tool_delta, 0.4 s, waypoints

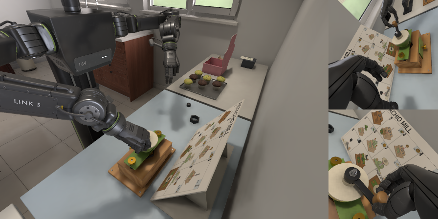R -68 397 315, -2 99 11, 100 2 -3, 15, tips 13 24 104, 19 51 105, 5 52 105, -8 36 47, -18 35 43. L 27 319 640, 0 100 0, -15 0 99, 47, tips 12 -9 104, 20 -69 106, 6 -69 105, -9 -33 56, -18 -33 49. Base. Camera 591, 2 62 79, 100 -4 0

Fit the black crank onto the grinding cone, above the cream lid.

R507483501496501532485t502518494i499491497m500491497r500500500l500500500 L500500500500500500501t500500500m500500500r500500500l500500500 B500500500
